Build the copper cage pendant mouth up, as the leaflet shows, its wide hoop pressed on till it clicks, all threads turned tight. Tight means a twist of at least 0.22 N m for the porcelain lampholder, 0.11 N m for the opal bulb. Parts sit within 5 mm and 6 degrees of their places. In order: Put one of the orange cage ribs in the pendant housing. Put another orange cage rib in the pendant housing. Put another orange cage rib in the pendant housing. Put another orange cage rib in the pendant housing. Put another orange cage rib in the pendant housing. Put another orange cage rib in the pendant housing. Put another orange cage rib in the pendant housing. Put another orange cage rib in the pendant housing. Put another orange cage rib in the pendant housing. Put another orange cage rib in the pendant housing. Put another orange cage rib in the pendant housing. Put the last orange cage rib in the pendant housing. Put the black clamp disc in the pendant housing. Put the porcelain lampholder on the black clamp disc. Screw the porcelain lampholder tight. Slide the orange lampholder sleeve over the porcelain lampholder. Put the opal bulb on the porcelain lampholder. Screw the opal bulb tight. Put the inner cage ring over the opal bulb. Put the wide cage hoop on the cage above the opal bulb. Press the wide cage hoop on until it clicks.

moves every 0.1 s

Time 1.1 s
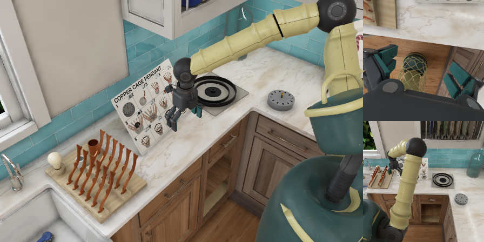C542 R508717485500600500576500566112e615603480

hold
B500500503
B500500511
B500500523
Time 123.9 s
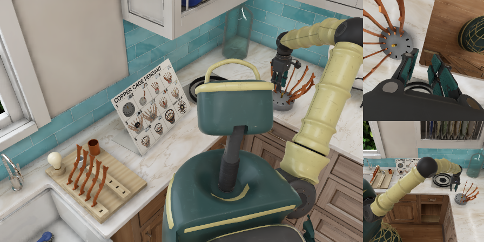C542 R623740583504600497434501425034e638623482

R500502500e527514497
Re528516497
Re527517497
Re527518497
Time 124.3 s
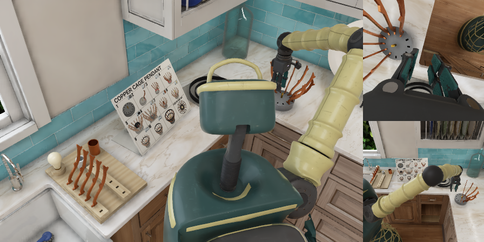C542 R624741584504600497433500426034e650629481

Re526518498
R499500499500499500488e524518498
R484498490500495501500e514508495
R461491477500491501500e501492490
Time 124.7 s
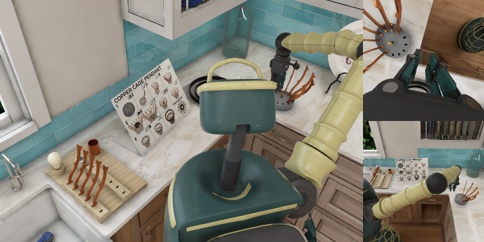C542 R620740581503600497437499422022e659636480

R444485468501488500500e492483489
R438484463500487499500e490481490
R439486463500487500500e489483491
R441488464500488501500e489485492
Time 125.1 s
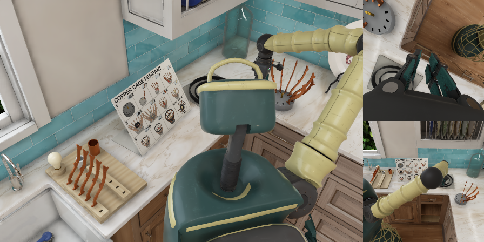C542 R594734565504600499453501412022e654627475

R444491464499488501500e487486494
R448492463499488501500e485486496
R448492463499489501500e484486496
R445490462499489501500e482485496
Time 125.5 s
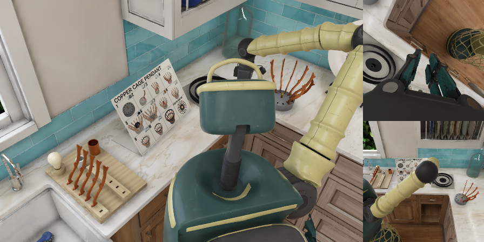C542 R572730549504600499469501405022e647620472

R443490461500489501500e479485498
R444491461500489501500e477486499
R445492461499489501500e475487500
R445492462499489501500e473487501
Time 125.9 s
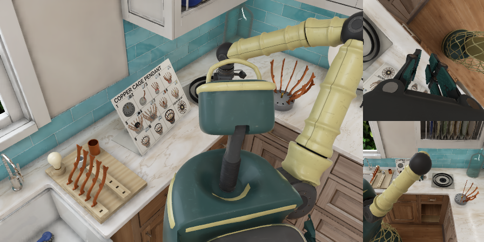C542 R548726531504600500485501401022e636614471

R444492461499489501500e471487501
R444492460499489501500e470488501
R445492461499489502500e468489501
R446493461499489502500e466489501
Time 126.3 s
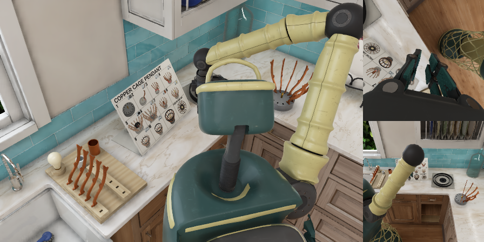C542 R525723513503600501502501400022e622608471

R445493461499489501500e464491502
R445493460499489501500e462492502
R445494460499489501500e461493501
R445495460499489501500e459494501
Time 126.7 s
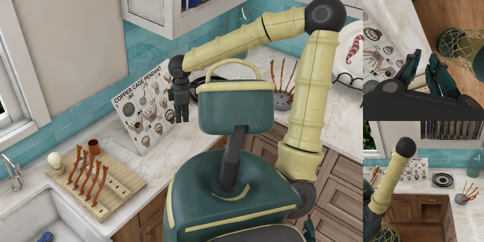C542 R502720495503600501519500402022e605603470

R445495460499489502500e458496501
R445495461499489502500e457497500
R445496460499489501500e455499499
R444497460500489501500e453501499
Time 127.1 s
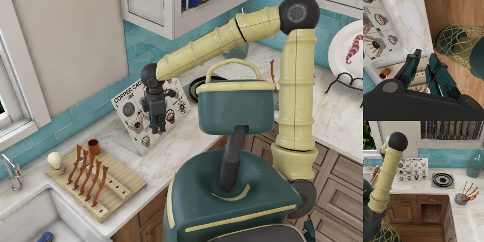C542 R480719478502600501535500406022e585601469

R444498459499489501500e453502498
R445499459499489501500e452503496
R445501459499489502500e451505495
R445502459499489502500e451507495
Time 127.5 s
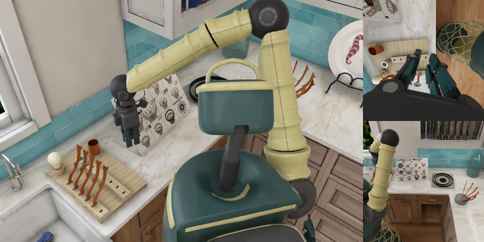C542 R457718459501600501550500413022e564602466

R445505460499488501500e449510494
R446508460499488501500e448513493
R448515460499488501500e448516493
R452523462499488501500e449522498
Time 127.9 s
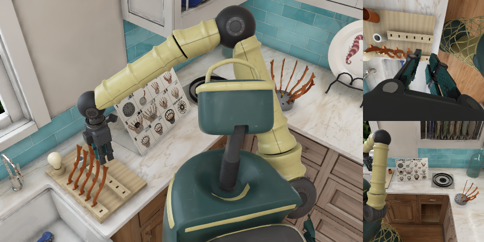C542 R435723442501600501565500424022e541607462

R462533469500488501500e455535518
R473542478500490501500e463546536
R485544488499492502500e473547539
R494541494499494502500e482534526
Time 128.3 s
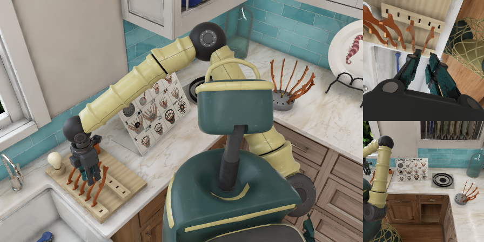C542 R426738433501600501574500433022e524625473

R500531497e489518512
R501520499500498500500
R501510501500499500500
hold
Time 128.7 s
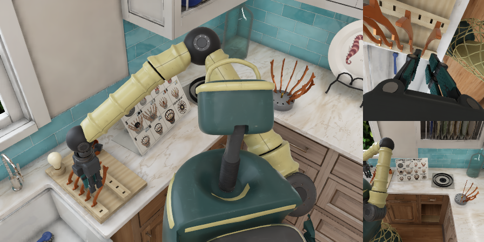C542 R426748433500600500576500435022e521630476

hold
R501500500
hold
hold
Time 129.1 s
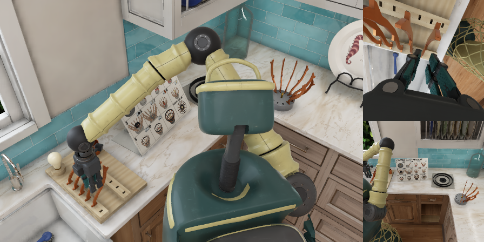C542 R426748433500600500576500435022e521630476

hold
R500500501
hold
R499500500
hold
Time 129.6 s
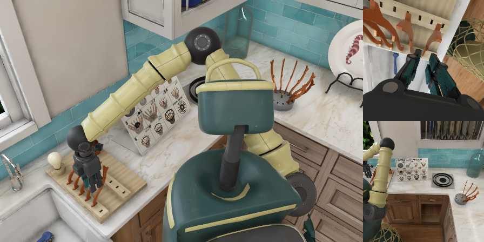C542 R426748433500600500576500435022e521630476

hold
R504503503
R507506507499500501500
R511510512
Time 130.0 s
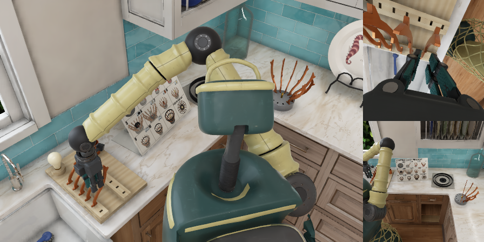C542 R427749435500600500576500435022e522630477

R513512514e510505513
R511510511e508505511
R507507508e505502506
R503503504e502500502
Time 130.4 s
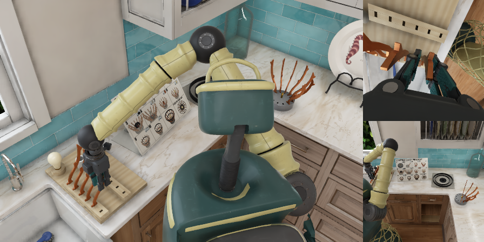C542 R431754440499600499576500435022e525632481

hold
hold
R500500500500500500478
hold
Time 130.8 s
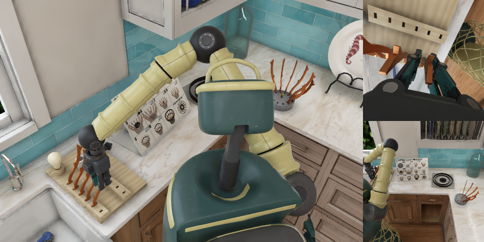C542 R432754440499600499576500435012e525632481

hold
hold
hold
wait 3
R500493500
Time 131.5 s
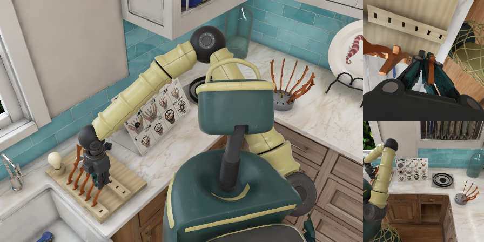C542 R432754440499600499576500435005e525632481

R500486500
R500477500
R500472499e512492500
R500476499
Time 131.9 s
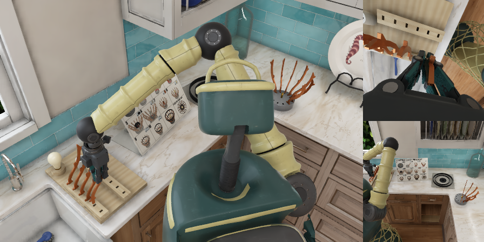C542 R431745440499600499576501435005e529628481

R500484500
R500492500
hold
hold
hold
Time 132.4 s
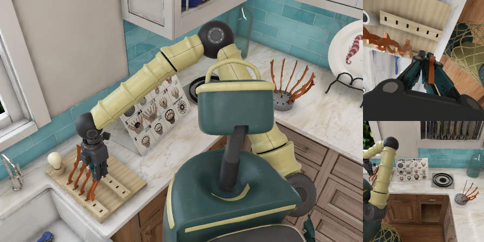C542 R432741440499600499576500435005e531627480

R506500504500498500500
R513499508500497500500
R524498516500495500500e524500516
R534497524500493500500e535501522
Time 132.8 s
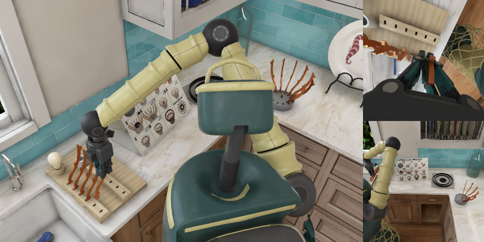C542 R437741444499600500579501439005e537626484

R542497533499491499500e546502526
R548498539500489499500e553505527
R550499542500488499500e557507527
R550498544500487499500e558509524
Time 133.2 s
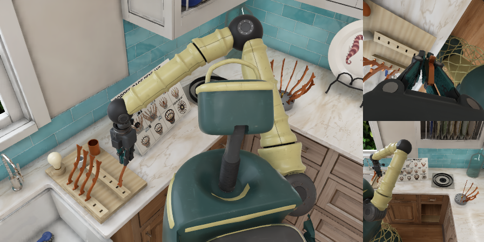C542 R456740460499600499588501452005e559628496

R549499545501487499500e559511522
R549500544501488499500e559513519
R549499545501488499500e560514515
R549499546501488499500e560516512
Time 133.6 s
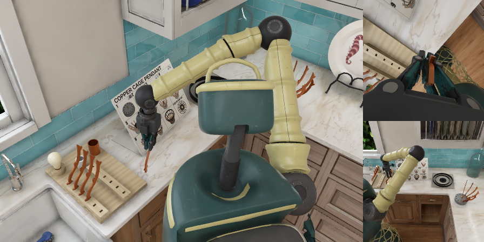C542 R477739480499600500595501469005e585634505

R549500545500488499500e559517509
R549500546501487499500e558518505
R548499546501487499500e557519502
R548500546501488499500e555520500
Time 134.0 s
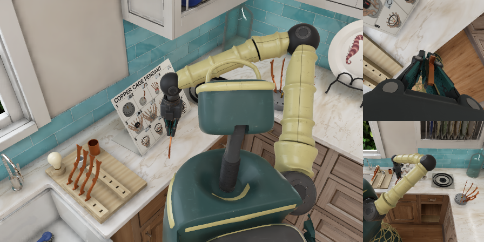C542 R495739498499600500599501485005e612642508

R547500546501488499500e552520497
R548500546501488499500e550521495
R548499546501487499500e547520493
R547499546501487499500e543520492
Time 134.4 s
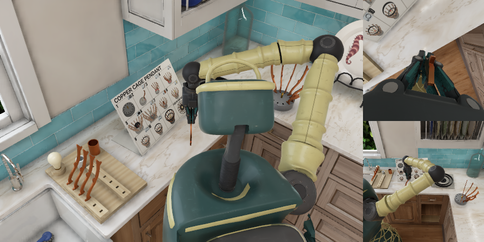C542 R516739518499600501600501503005e635651507

R547500546501488499500e541520490
R548501547501488499500e538521490
R548500547501488500500e535519489
R547499547501488500500e531518489
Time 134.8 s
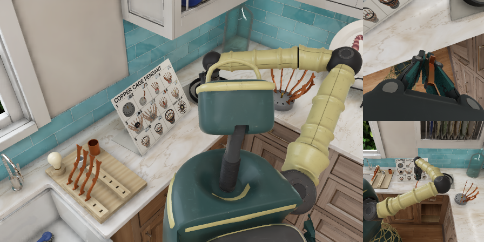C542 R538740541499600502597501524005e652661503

R547499546501487499500e527517490
R547500546501487499500e524517491
R547501547501488500500e521516492
R548500547501488500500e517514493
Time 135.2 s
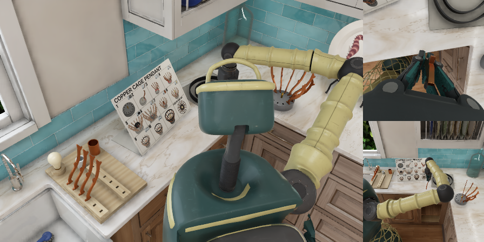C542 R559740561498600502591501542005e663668499

R548500547502488499500e514514495
R547500547502488499500
R547500547501487500500
R547500547501487500500e505511500
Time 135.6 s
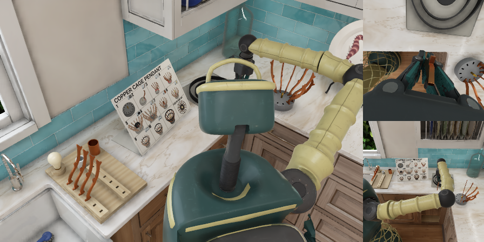C542 R577740579498600503583501556005e668674497

R547501547501488500500e502512503
R547501547501488500500e498510505
R547501547502488500500e494508508
R546502546502488499500e491509510
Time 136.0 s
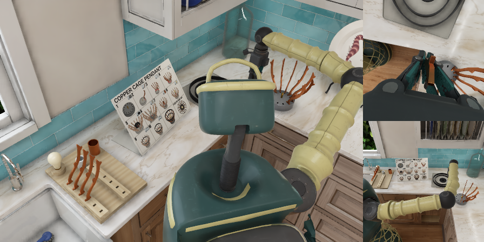C542 R599741602496600502569501572005e667679500

R543502542501488499500e488508512
R538504538501490499500e487508512
R530505531502492499500
R521506523502494499500
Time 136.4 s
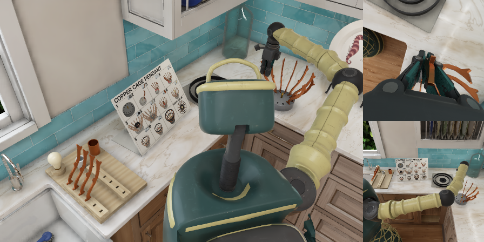C542 R616744619495600502558501582005e661682505

R512507513501496500500
R505507507
R501505503
hold
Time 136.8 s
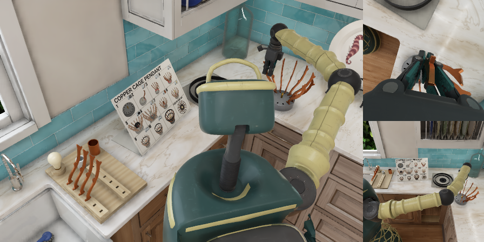C542 R620747623495600503555500584005e660684507

hold
hold
hold
R499499499
R500500499
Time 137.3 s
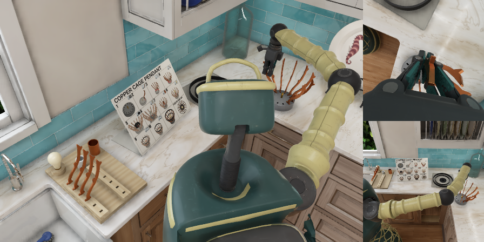C542 R620747623495600503555500584005e660684507

R501501499
R501502499
R500503499
R499504499
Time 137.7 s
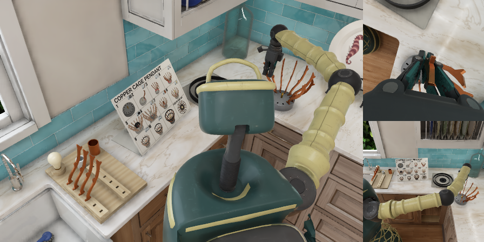C542 R620749623495600503555500584005e660685507

R499504499
R500504499
R500504500
R499504500
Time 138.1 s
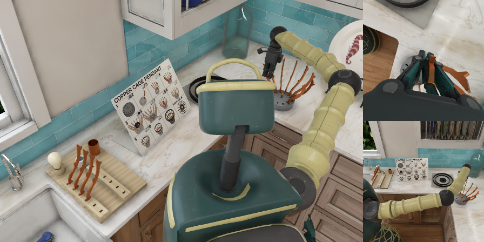C542 R620751623495600503555500584005e660685507

R499504500
R499504499
R499503499
R499504499
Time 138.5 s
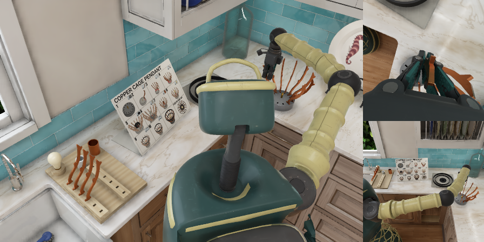C542 R620753623495600503555500584005e660686507

R499504499
R499503499
hold
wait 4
R499498499
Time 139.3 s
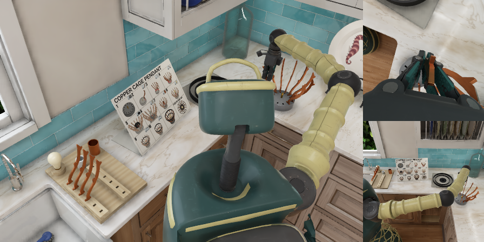C542 R620754623495600503555500584005e660686507

R499498498
Re502503499
hold
hold
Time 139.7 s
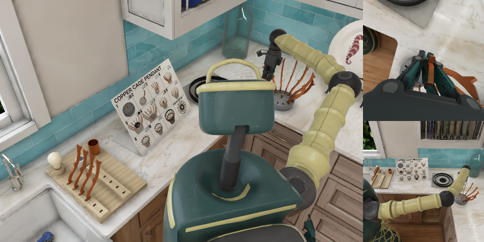C542 R620754622495600503555500584005e661687507

R499499500500500500528
R499499499
hold
hold
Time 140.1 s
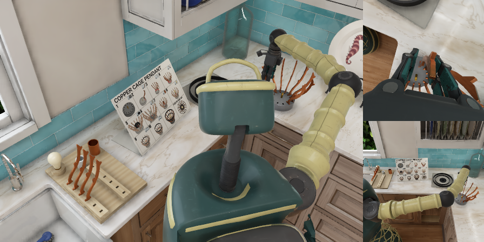C542 R620754622495600503555500584034e661687506

hold
hold
R503496496500502500500
R508492492500504500500
R511487484500507500500
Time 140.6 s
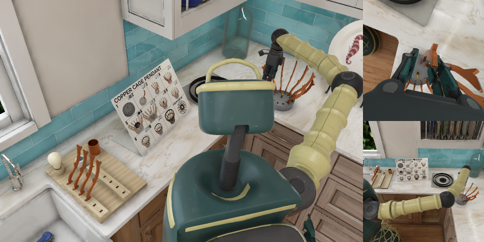C542 R623752620495600503558500581034e663686505

R510483477500510500500
R502482469500512500500e525493478
R491483462499513500500e525494476
R477487455499514499500e523495477
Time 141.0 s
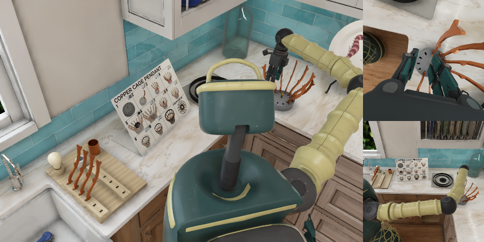C542 R622745606496600504572500569034e674683495

R466490451499513499488
R461492449499512500500
R458493449499512501500
R456494450499512500500e508495489
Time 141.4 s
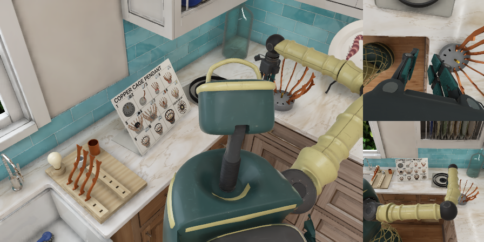C542 R606742584498600505584499555034e681680487

R455495452498511500500e503497495
R453497453498510500500e500495498
R452497454499510501500e497491500
R452497454499510501500e494490503
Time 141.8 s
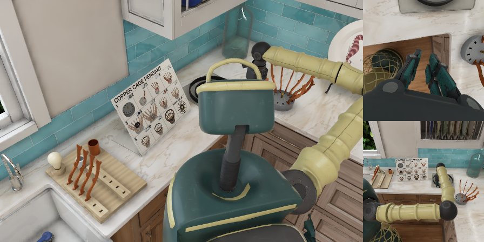C542 R587741563499600505591499541022e682678485

R452498454498509500500e490489507
R450498455498509500500e486487510
R450499455499509500500e483484511
R450499454499509501500e480482512
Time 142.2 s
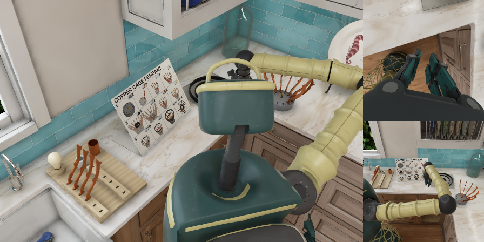C542 R567740543500600504596499528022e677672488

R451498454499509501500e476481514
R451498456499509500500e472481517
R450499456499509501500e468480518
R450500456498509501500e464478518
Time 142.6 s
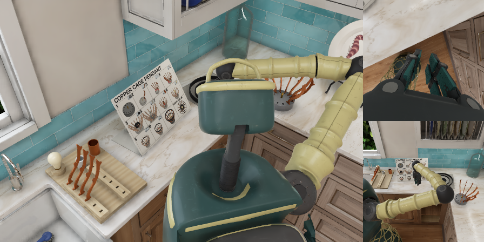C542 R547740524500600504599500514022e665663495

R450500456499509501500e460477518
R449500456499509500500e455477519
R449499456499509500500e450476518
R449500456499508501500e447476516
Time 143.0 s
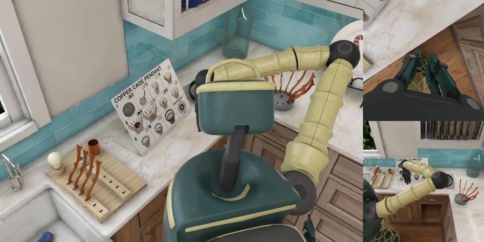C542 R526740504501600503600499501022e645653502

R449500457499508501500e444476514
R449501457499509501500e440477512
R448500457499509501500e438479509
R448500457499509501500e436480506
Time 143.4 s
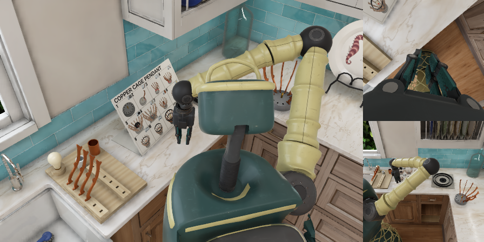C542 R505740485501600503599499487022e619642506

R448500457499509501500e434481502
R448501458499509501500e432482498
R447501458499509501500e432484495
R447501458499509501500e432486491
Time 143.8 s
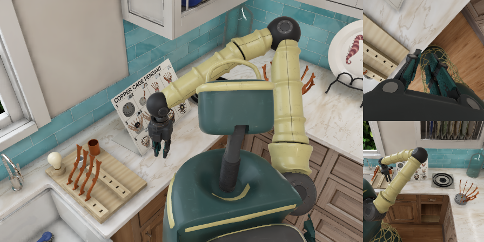C542 R484740467501600502597499474022e590634505

R446502459499509501500e433488487
R446502460499509501500e434491484
R445502461499509502500e435494482
R444503462499510502500e436496479
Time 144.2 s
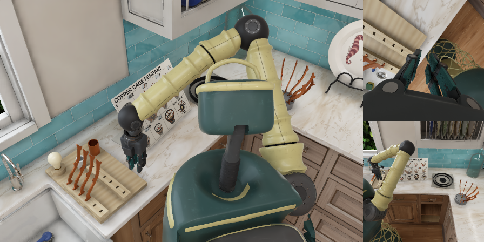C542 R462741450501600501592500461022e561629497

R443503463500510501500e437499477
R442504466500510501500e439503475
R440505471499510501500e442506475
R442507481499511502500e448509478
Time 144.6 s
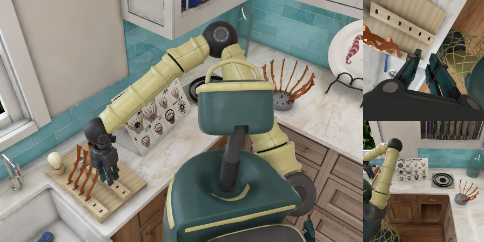C542 R438743436501600501585499447022e535630486

R446509491499510502500e456512482
R456510502500509501500e467514489
R466510510500507501500
R477507511500505502500
